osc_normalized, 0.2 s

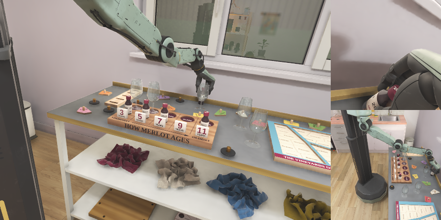R 836 314 68, 0 0 -100, 100 -4 0, 25, tips 20 33 148, 31 77 150, 8 77 150, -13 49 71. Base. Camera -35 -565 436, 53 76 -38, 84 -54 8

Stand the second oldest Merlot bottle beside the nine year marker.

[0.000, 0.000, 0.000, 0.000, 0.000, 0.000, 0.82, 0.000, 0.000, 0.000, 0.000, 0.000, 0.000, 0.000, 0.000, 0.000, 0.000, 0.006, -0.012, 0.000, 0.000, 0.000]
